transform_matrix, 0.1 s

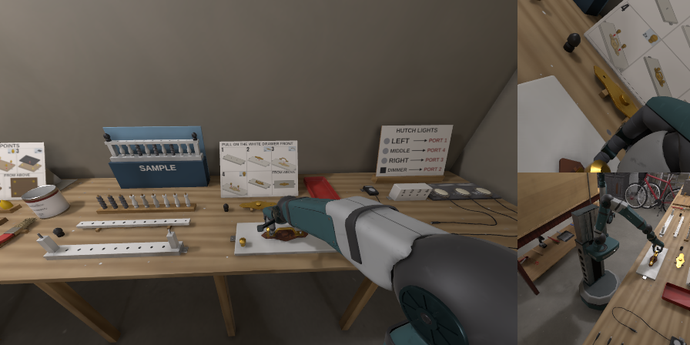R 496 244 905, 0 0 -100, 89 46 0, 10, tips 14 29 124, 15 64 126, 7 44 70. Base. Head 12 31. Camera 28 191 1451, 84 17 -52, 20 -98 0
matrix: -0.459 0.889 -0.001 0.496 0.889 0.459 0.002 0.244 0.002 0.000 -1.000 0.905; gripper: 0.010; thumb: 0.014 0.029 0.124; index: 0.015 0.064 0.126; middle: 0.007 0.044 0.070
base: 0.000 0.000 0.000
head: 0.201 0.543

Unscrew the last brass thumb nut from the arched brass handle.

matrix: -0.459 0.888 -0.001 0.496 0.888 0.459 0.002 0.244 0.002 0.000 -1.000 0.905; gripper: 0.008; thumb: 0.016 0.027 0.124; index: 0.015 0.067 0.126
head: 0.201 0.545
